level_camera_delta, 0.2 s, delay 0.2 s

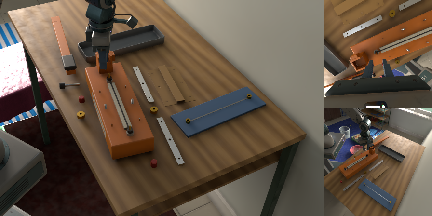R -144 769 1035, -1 100 1, 2 1 -100, 27. Base. Camera 909, 3 68 74, 100 -4 0

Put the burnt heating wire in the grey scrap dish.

R514515505500508499500 B500500500
